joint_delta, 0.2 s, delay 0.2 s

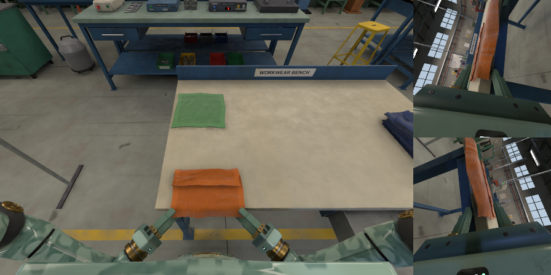R joints 39 42 -127 97 -70 -85 75, 267 -117 817, 73 68 -6, 9 -1 100, 49. L joints 42 40 -133 98 -64 -90 75, 266 114 821, 74 -67 -6, -8 0 -100, 47. Torso joints 387. Base. Head 0 52. Camera 125 0 1417, 62 0 -78, 0 -100 0

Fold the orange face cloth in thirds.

R500505501509501496493463 L477521540511464537480465
